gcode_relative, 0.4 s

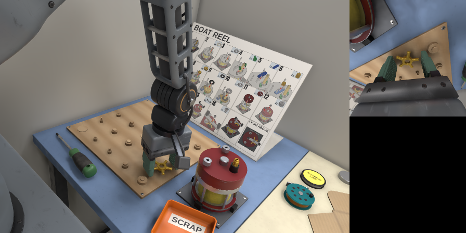R 450 13 21, 0 0 -100, -94 35 0, 58. Base. Camera 58 -277 455, 70 49 -52, 64 -75 15

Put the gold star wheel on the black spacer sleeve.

G91 G1 X0.0 Y0.0 Z0.0 A0.0 B0.0 C0.0 S39.2
